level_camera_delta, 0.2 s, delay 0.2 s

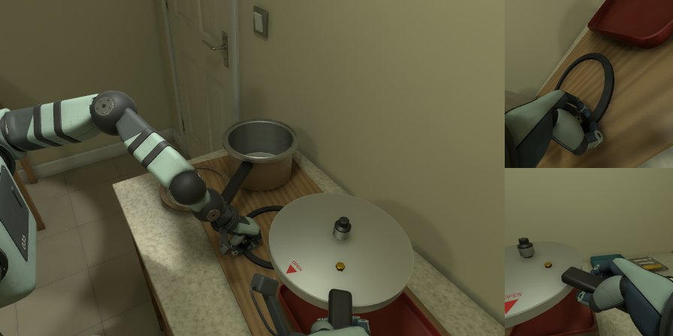R 116 471 254, 11 70 71, 99 -4 -12, 6, tips 13 29 103, 18 55 105, 4 39 101, -10 47 103. L -18 701 562, -8 100 -5, -85 -10 -51, 4, tips 15 -27 90, 16 -50 91, 6 -37 53, -8 -36 48. Base. Camera 712, 0 62 79, 100 0 0

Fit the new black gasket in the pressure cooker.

R500498500502500499494t503515495i500487496m500498499r500500500 L509444496501500499496t502484491i504517489m500500500r500501500 B500500500
